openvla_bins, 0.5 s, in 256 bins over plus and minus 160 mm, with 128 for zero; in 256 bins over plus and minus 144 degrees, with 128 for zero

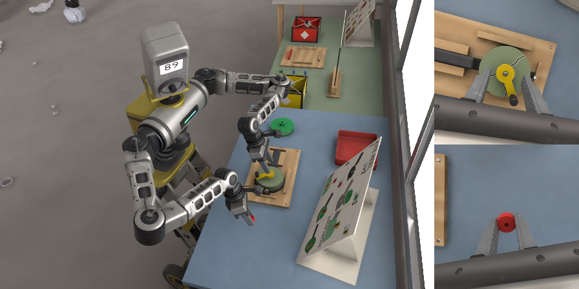R 115 259 1243, 42 73 53, -1 59 -80, 26. L 200 79 1380, 43 71 56, -27 69 -67, 49. Base. Camera 1118, -11 -73 -67

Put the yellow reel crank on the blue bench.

128 128 128 128 128 128 0 130 149 147 128 129 128 114 128 128 128
